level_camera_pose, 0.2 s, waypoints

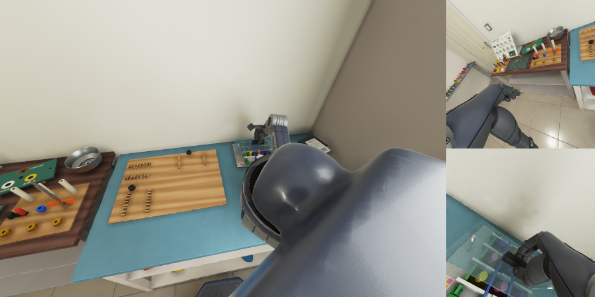R 196 593 669, -1 100 1, -10 -1 99, 10, tips 14 34 124, 23 59 125, 5 60 125, -10 43 56, -22 42 51. L -497 318 -193, 0 100 0, 79 0 -62, 96, tips 15 12 123, 21 -106 124, 4 -106 125, -13 -107 122, -28 -104 102. Base. Head -52 44. Camera 692, 0 70 72, 100 0 0
R549648417499600501490499599010t500500500i500500500m500500500r500500500l500500500 L376580202500600500579500438096t500500500i500500500m500500500r500500500l500500500 B500500500 E500500

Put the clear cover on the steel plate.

R549649417499600501490499599000t503527489i498485494m500486493r500499500
